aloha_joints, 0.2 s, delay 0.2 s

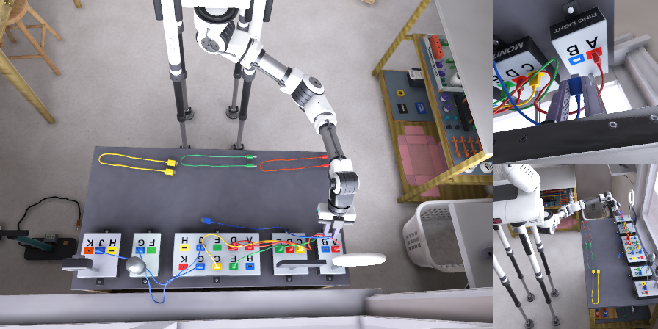R joints -69 72 72 72 -68 -70 12, 866 351 906, 51 -1 -86, 15 99 8, 19. Torso joints 667. Base. Camera 1049 -52 1980, -38 13 -92, 8 99 10
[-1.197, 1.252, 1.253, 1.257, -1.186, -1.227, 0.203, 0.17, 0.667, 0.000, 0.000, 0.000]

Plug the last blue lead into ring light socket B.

[-1.118, 1.209, 1.224, 1.095, -1.184, -1.153, 0.204, 0.00, 0.668, 0.000, 0.000, 0.000]
